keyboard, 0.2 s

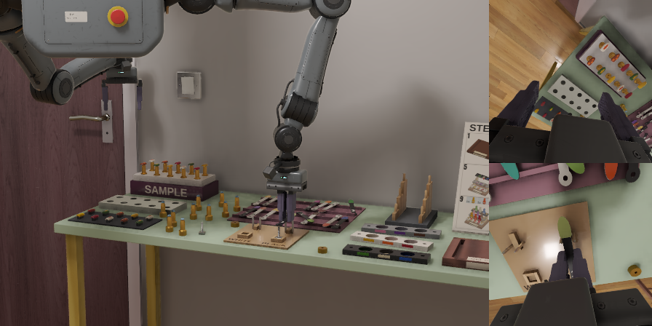R 111 528 1996, 0 100 0, 92 0 -39, 12. L -384 299 2482, 0 100 0, 99 0 13, 94. Base. Camera 582, 0 19 98, 100 0 0

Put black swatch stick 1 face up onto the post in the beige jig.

R> a1 f3 k1 x4
